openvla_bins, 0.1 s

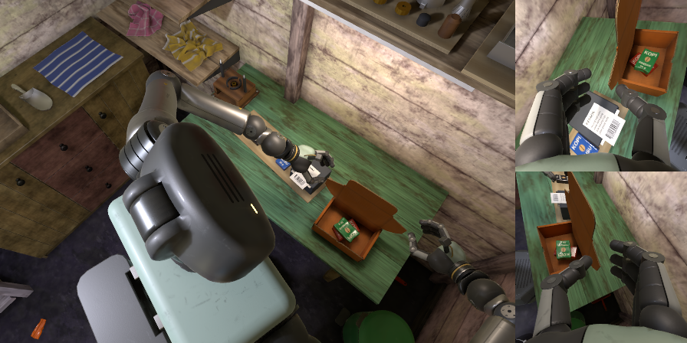R 484 183 950, -25 -48 84, 83 -55 -7, 27, tips 0 -23 145, 23 22 147, 0 22 147, -23 22 147. L 227 -4 1095, 77 34 54, -33 94 -12, 39, tips 0 32 146, 23 -23 147, 0 -25 147, -23 -23 147. Base. Camera 1212, -1 -42 -91

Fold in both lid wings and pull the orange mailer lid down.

132 129 139 123 129 124 55 128 128 128 128 128 128 128 128 128 128 128 128 128 128 128 128 128 128 70 128 129 128 128 129 128 128 129 127 128 129 128 128 128 128
